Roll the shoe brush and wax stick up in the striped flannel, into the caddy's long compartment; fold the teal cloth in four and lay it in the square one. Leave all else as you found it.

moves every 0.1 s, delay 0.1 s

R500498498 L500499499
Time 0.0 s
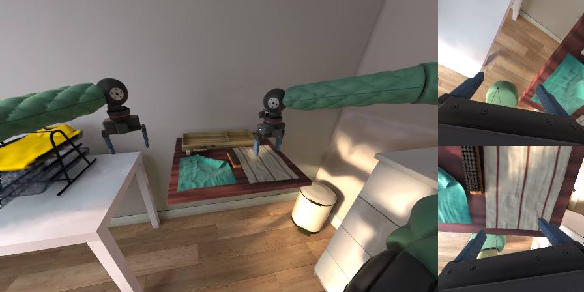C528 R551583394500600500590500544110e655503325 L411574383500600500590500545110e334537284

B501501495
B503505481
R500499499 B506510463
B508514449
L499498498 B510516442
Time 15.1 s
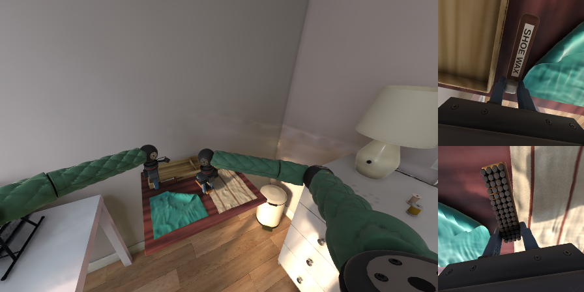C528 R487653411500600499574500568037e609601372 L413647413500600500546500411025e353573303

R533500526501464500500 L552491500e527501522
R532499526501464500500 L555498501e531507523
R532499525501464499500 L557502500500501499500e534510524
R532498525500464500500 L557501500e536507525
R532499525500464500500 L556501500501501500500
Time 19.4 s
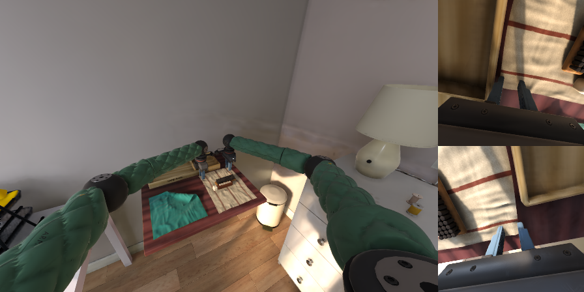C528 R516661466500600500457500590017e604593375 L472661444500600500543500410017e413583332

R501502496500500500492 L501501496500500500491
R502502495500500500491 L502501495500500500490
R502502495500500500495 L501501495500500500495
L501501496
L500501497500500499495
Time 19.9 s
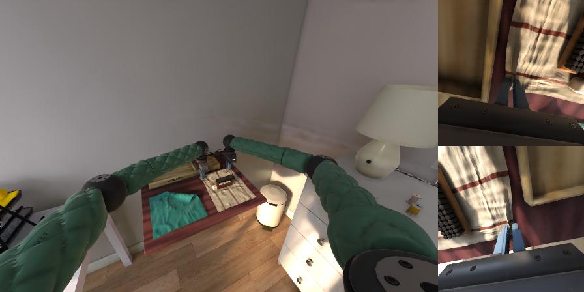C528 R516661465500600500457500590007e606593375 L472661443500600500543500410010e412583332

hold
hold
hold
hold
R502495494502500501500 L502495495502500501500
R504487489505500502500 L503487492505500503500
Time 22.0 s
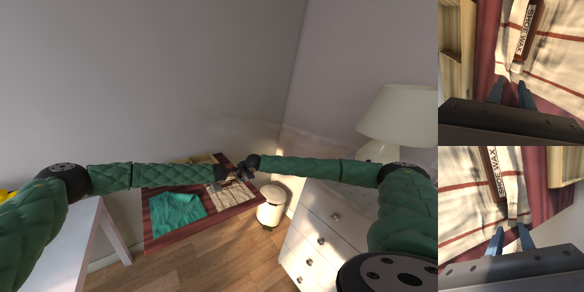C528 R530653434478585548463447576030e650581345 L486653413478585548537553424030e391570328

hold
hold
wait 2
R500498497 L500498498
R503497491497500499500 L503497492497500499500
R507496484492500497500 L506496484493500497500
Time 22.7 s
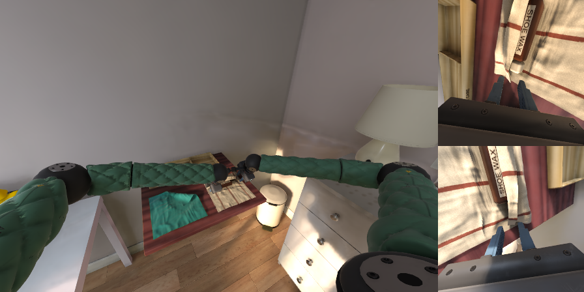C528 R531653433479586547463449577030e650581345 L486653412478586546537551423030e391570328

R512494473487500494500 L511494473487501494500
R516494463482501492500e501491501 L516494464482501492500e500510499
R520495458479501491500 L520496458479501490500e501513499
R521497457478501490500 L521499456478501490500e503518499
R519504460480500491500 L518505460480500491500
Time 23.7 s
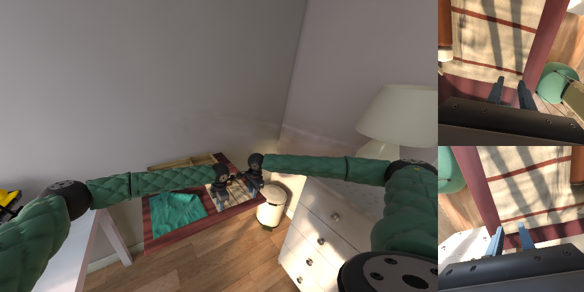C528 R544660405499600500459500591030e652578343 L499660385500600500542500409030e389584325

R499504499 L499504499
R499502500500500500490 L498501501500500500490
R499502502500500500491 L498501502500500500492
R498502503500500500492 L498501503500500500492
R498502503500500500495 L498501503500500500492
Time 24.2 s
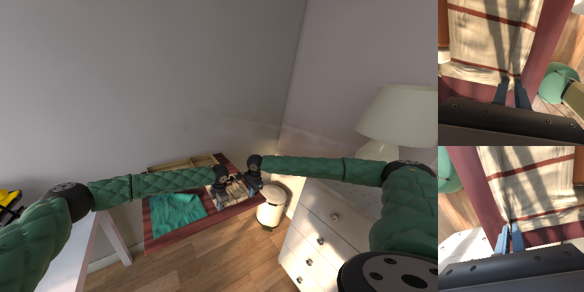C528 R544661407500600500459500591007e651579345 L499661386500600500542500409007e390585326

R498502503 L498501503500500500495
hold
hold
hold
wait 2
R499495502499500500500 L497494502499500500500e504498502
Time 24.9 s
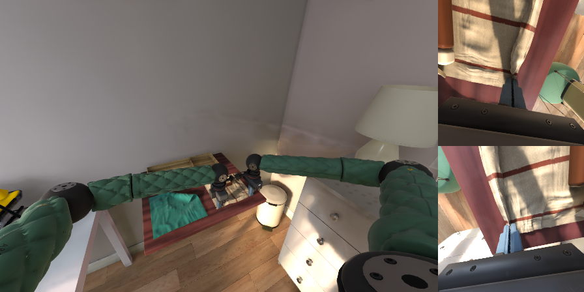C528 R543661407500600500459500591002e650579346 L499661387500600500542500409002e390585326

R497486506497500499500 L496486506498500499500e504494503
R494473512496500498500 L494473511496500498500e503490503
R491462517494500496500 L491463515494500497500e504488504
R487460524493500496500 L487460523493500497500
R485466530492500496500 L484466529492500497500
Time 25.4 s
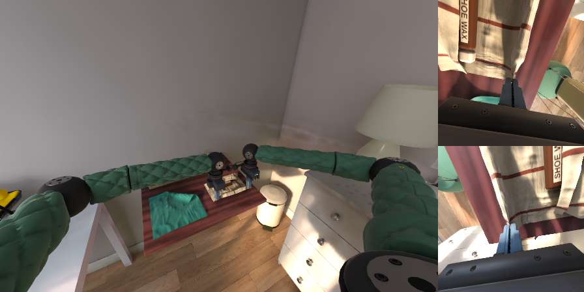C528 R539647415504599490459510591002e643580352 L495647394504600491541490410002e389579326

R483473537492500496500 L482473536492500496500
R481482540493500496500e454509535 L481483539492500496500
R479491542493499496500 L479492542493500496500
R480499541493499496500 L479499542493500497500e537504512
R481510538493500496500 L480510538493500497500e544506514
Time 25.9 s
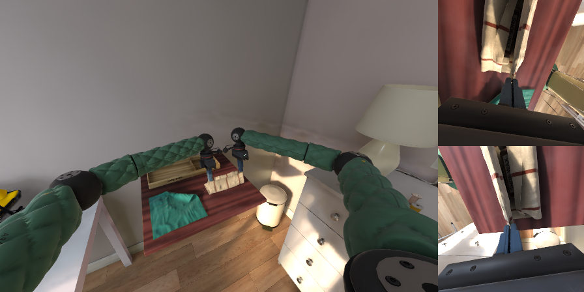C528 R530640437510596475460527587002e621584369 L485640416512596475540473412002e400577330

R483518534494500496500 L483518534493500497500
R488526523494500496500 L488526522494500497500
R494528512495500496500 L493529510495500498500
R498524502497500497500 L497525502497500499500
R500517498498500499520 L499518498498500499520
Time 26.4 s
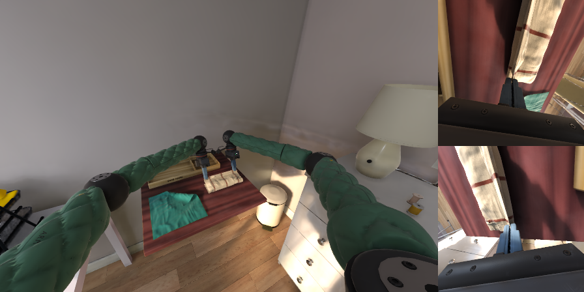C528 R524653448516592464462539584002e604590376 L480653427517592464538461416002e415584332

R499509499 L499508499
R498502502 L498502501
R498498502500500499500
hold
L500499498
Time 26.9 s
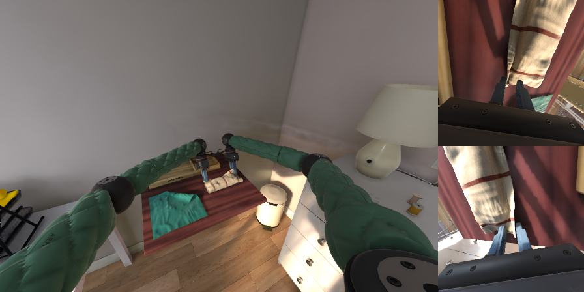C528 R524656449517591463462541583022e601592377 L479656428517592464538460417022e418586332

hold
R500498498
hold
hold
hold
R500490499503500501500 L499490498501497502500
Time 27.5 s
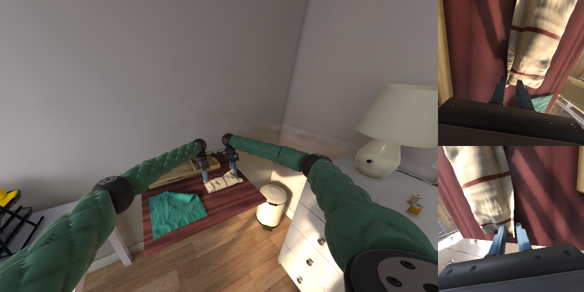C528 R524656449517591463462541583022e601592377 L479656428517592464538460417022e418586332

R499481498506500503516e504493500 L497481497502493504500
R494474491510500505500 L487474489505487508500e477486498
R487473482513500506540 L476473479507481511500e454483491
R480480475513499506525 L463479469508478511500e439488482
R475491471512499506530 L456488463508477510500e437491477
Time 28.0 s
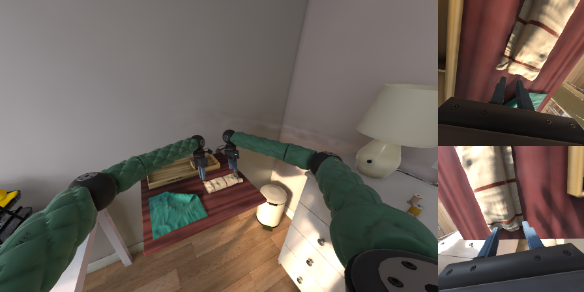C528 R520646444510597479460524588063e612587372 L472646422511596475561473425022e393577327

R474497469511500506500 L451494462509476509500e437493472
R476500470511500506520 L452495462509477508500e442492470
R479506474509500505500 L456495463509478507500
R485515480507500504500 L462495467508481506500
R492522489 L471496476505486504500
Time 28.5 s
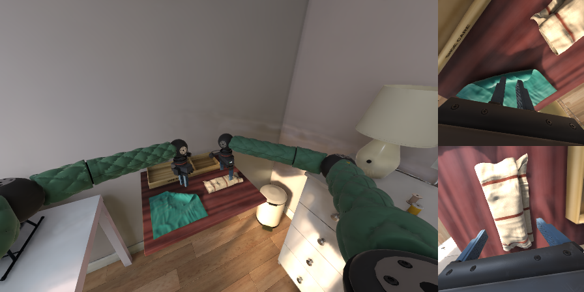C528 R508647430501600498458502591104e619590369 L448643404503600495589495455022e361572310

R498524496 L481497485503491502500
R500523499 L490498492502495501500
R500517500500500500460
R500509499
hold
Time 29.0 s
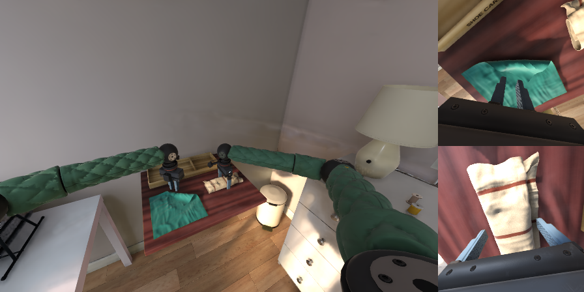C528 R507659429500600500458500591096e618594368 L441642398500600500594500465022e355571306

R499498498
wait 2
R499498499500500500497
hold
R500499499
hold
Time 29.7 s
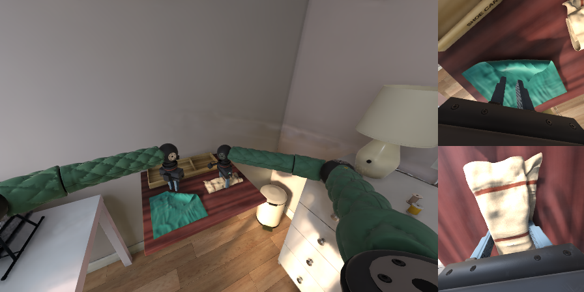C528 R507660429500600500458500591066e618594368 L441642398500600500594500465022e355571306

hold
R500490499 L498500490500496500500
R499479499 L497501479500491500505
R498463499 L496501464500486500500e485504486
R495453499 L495501453500481500509e480503481
R482455501e481489514 L494502446500478500500e477506476
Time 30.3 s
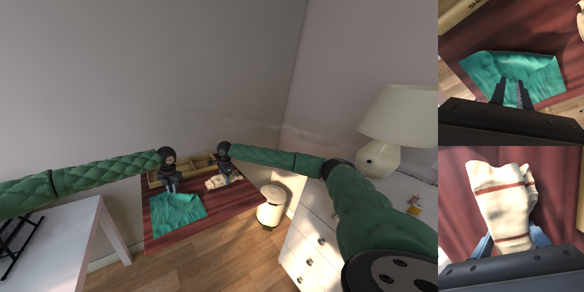C528 R507649429500600500458500591066e618590369 L440643387500600500598500480031e348571299

R466465504500499500500 L494503445500477499507e477509474
R454480508 L494504445500477499500
R449493509 L494505446499477500500
R448499508 L495508449499477500500
R448497508 L496511454499477500500
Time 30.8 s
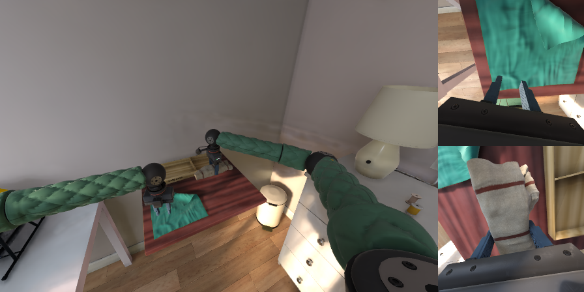C528 R486638433500600499457500590066e598590380 L437646359500600500597500523038e335576284

R448497507 L498516471500482500500e493513487
R447497507 L500518488500488500500
R448498508 L500511498500494500500
R446498509
R448498508e441499508
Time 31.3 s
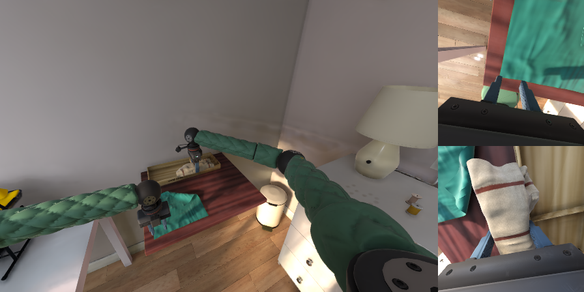C528 R458638438500600499457501590066e570592386 L437653349500600500589500546038e333580279

R447497507e439497506
R448497507e439497503
R450501508
R461511509
R473523510
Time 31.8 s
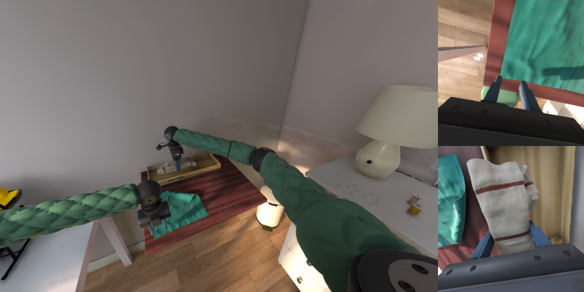C528 R431639443500600499457501590066e543590388 L437653349500600500589500546038e334580280

R486530512
R491529513
R494522515
R493517516
R494513513
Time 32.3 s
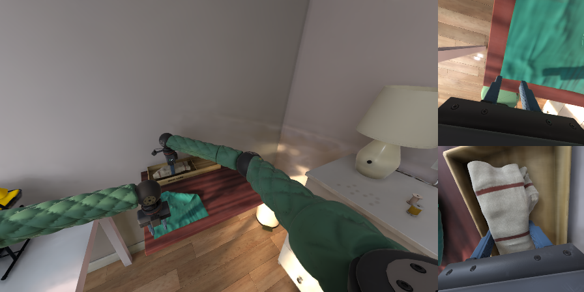C528 R423653451500600499457500590066e531594385 L437653349500600500589500546038e334580279

R496511509501499500526
R498505504
R500499501
hold
hold
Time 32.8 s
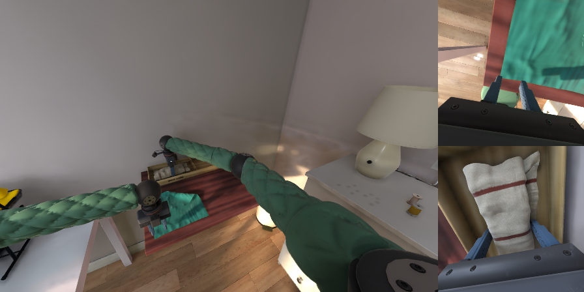C528 R421657455500600500456500590092e528595385 L437653349500600500589500546038e334580279

hold
hold
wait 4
R502498499 L501499500
hold
hold
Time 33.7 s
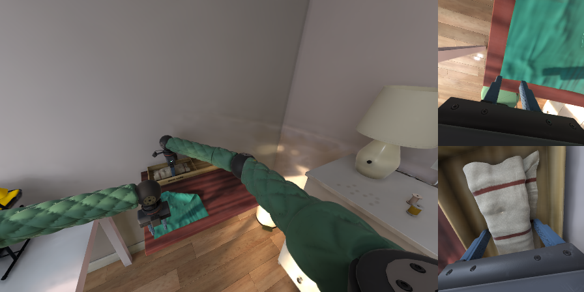C528 R422657455500600500456500590092e528595385 L437653349500600500589500546038e334580280

hold
R501490499
R501479499500501500500
R502466497e494486502
R506459492500503500492e501484504
R517467476500511500500e519495505
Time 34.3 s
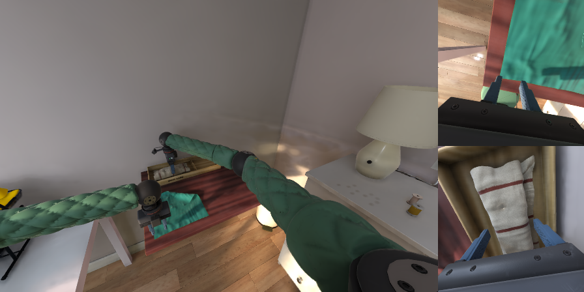C528 R422647454500600500458500591092e532590386 L437653349500600500589500546038e334580279

R528485460500519500487e538510502
R535496452499523500500e545518499
R536500450499524501493e543519497
R535502450499525500500
R535501449499525500492
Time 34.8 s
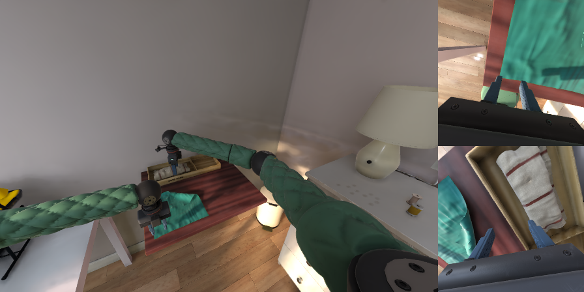C528 R438641432499600501494499600071e559597386 L437653350500600500589500546038e334580280

R535501448499524500500
R536501447499525500493
R535501449499525500500e535513490
R536501448499525499493e535511489
R536502447498525499500e534512487
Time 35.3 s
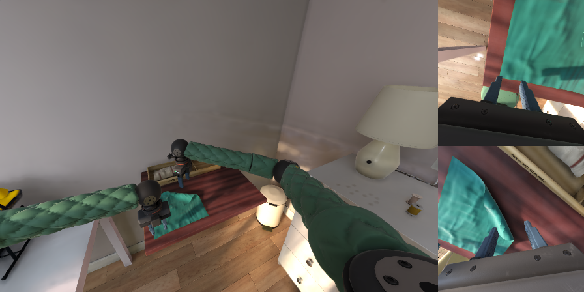C528 R456642405499600501539499592049e582603381 L437653350500600500589500546038e333580280

R536502448498525500493
R535501448499525500500
R534503449499525500496
R529511456499525500500
R523519466499523499500
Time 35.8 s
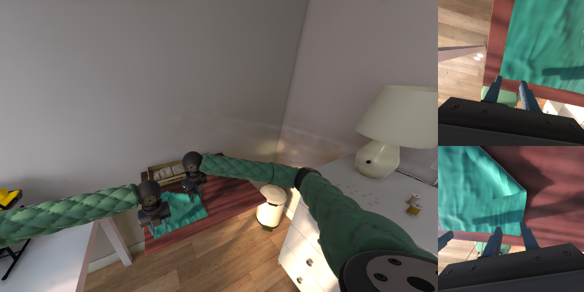C528 R475644379499600500576500565038e601609372 L436653350500600500589500546038e333580280

R513522480499518499500
R503519492500511500500
R500511498500505500500
R499503499
hold
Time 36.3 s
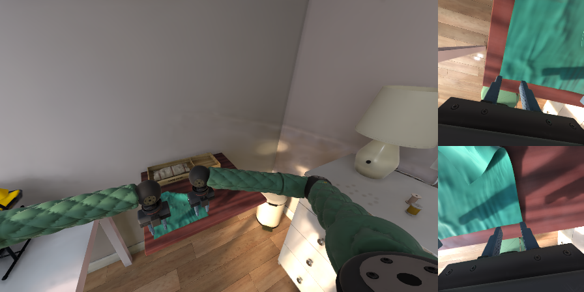C528 R479653372500600500589500545038e604614368 L436653350500600500589500546038e333580280

hold
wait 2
R499499499
R498499499
hold
hold
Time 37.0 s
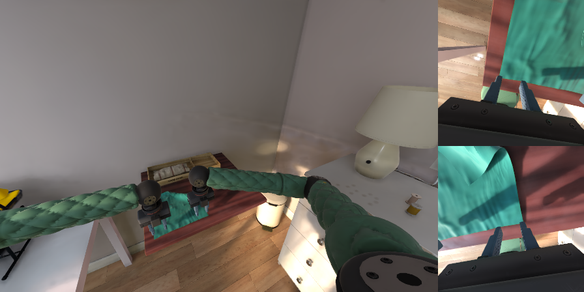C528 R479653372500600500589500546038e604614369 L436653350500600500589500546038e333580280

hold
R500504498 L500505498
R501511498500500499500 L501511498
R501515499e498504499 L500514499
R500514500 L500514500500500500500
R500511499 L500512499
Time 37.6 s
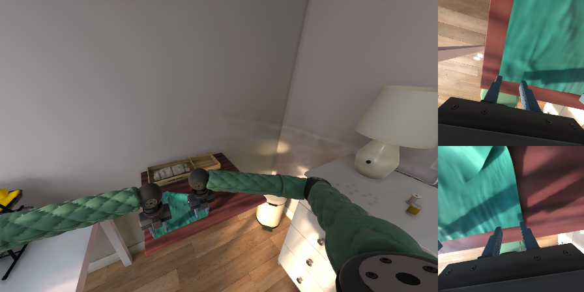C528 R479659372500600500589500546038e604615368 L436658350500600500589500546038e334584280

R500508498500500500483 L500508498500500500483
R498503498 L501504499
R497502497500500500490 L502502500500500500490
R496502497500500500490 L503502501500500500490
R496502497500500500490 L503502501500500500490
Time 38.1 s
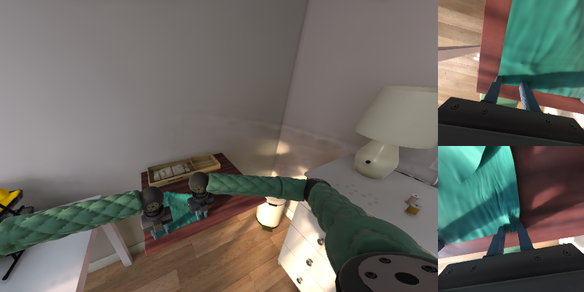C528 R478661372500600500589500545024e603617368 L437661351500600500589500546038e335585282

R496502497500500500490 L503502501
R497502497500500499494 L503502501
R498502498500500499494 L502502500499500500490
R498502498500500500500 L501502499500500500490
L500502499500500500490
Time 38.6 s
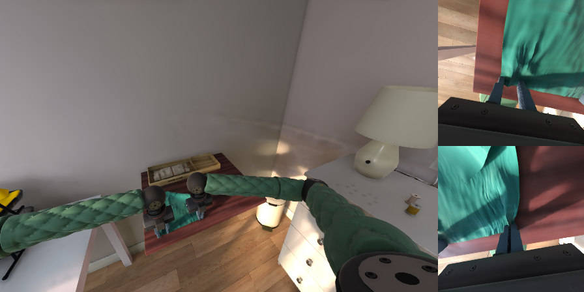C528 R477661371500600500589500546003e602617368 L439661352500600500589500546020e336586283

R500502499 L499502498500500500491
L500502498500500500491
L499502498500500500495
hold
hold
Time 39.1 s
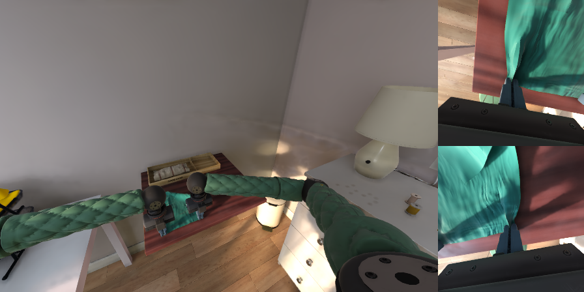C528 R477661371500600500589500546002e602617368 L439661352500600500589500546002e335586282

R499493500501500500500 L498493500500500501500
R498482502502500501500 L497482502501500501500e499489503
R497464504504500502500 L496464504503500502500e497479503
R497449505505501502500 L495449505505501502500e497474502
R496438506506501502500 L494439507506501503500e495468501
